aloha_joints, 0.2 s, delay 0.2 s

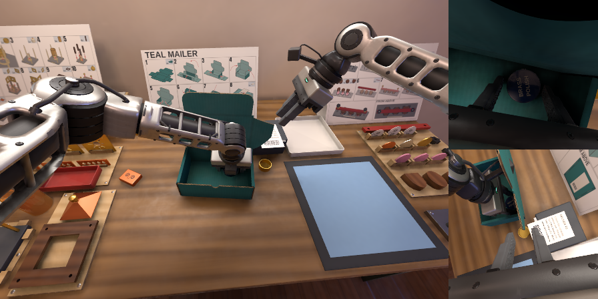R joints 79 39 -75 79 103 -79 -52, 526 -133 1026, -1 48 -88, 100 0 -2, 29. L joints 81 9 -113 83 64 -62 86, 481 2 842, 31 0 -95, -1 -100 0, 65. Torso joints 466. Base. Head 3 48. Camera 119 4 1337, 67 3 -74, 5 -100 0
[1.417, 0.155, -1.980, 1.452, 1.113, -1.084, 1.502, 0.59, 1.384, 0.680, -1.304, 1.372, 1.802, -1.386, -0.914, 0.26, 0.466, 0.000, 0.000, 0.000, 0.052, 0.837]

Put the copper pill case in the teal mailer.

[1.437, 0.165, -1.966, 1.476, 1.126, -1.104, 1.500, 0.59, 1.384, 0.680, -1.304, 1.372, 1.802, -1.386, -0.913, 0.26, 0.466, 0.000, 0.000, 0.000, 0.054, 0.837]
